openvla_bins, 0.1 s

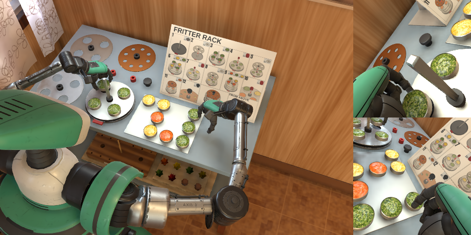R 106 19 1343, -23 63 74, -41 -75 52, 42, tips 15 8 124, 15 86 126, 6 43 74, -10 40 66, -21 39 59. L -309 -142 1502, 1 56 83, -77 53 -35, 32, tips 14 -15 124, 15 -79 126, 6 -46 62, -10 -43 56, -22 -42 51. Base. Camera 1213, -1 -56 -83

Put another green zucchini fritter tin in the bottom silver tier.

128 128 128 128 128 128 111 128 128 128 128 128 128 128 128 128 128 128 128 128 128 128 129 129 131 128 128 128 44 128 128 128 128 128 128 128 128 128 128 128 128 128 128 128 128 128 128
